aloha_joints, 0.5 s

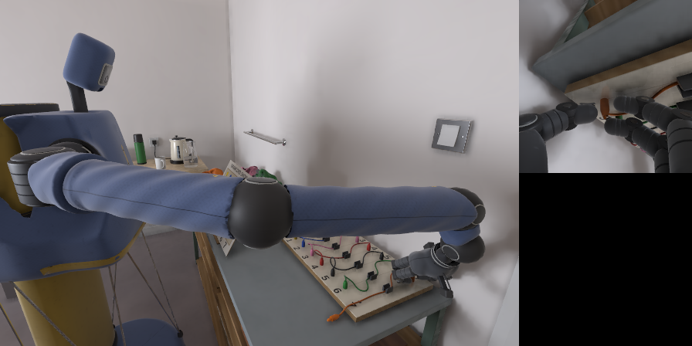R joints 91 33 -100 43 -65 39 -56, 1064 -333 37, 15 57 -81, -96 27 1, 14, tips 0 -22 159, 15 19 160, -15 10 157. Torso joints 562. Base. Camera 519 -889 566, 13 95 -29, 99 -14 -1
[1.581, 0.574, -1.738, 0.749, -1.132, 0.674, -0.983, 0.09, 0.000, -0.022, 0.159, 0.015, 0.019, 0.160, -0.015, 0.010, 0.157, 0.562, 0.000, 0.000, 0.000]

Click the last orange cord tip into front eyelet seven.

[1.673, 0.665, -1.670, 0.942, -1.205, 0.546, -0.836, 0.15, 0.000, -0.023, 0.158, 0.015, 0.022, 0.160, -0.015, 0.022, 0.160, 0.563, 0.000, 0.000, 0.000]
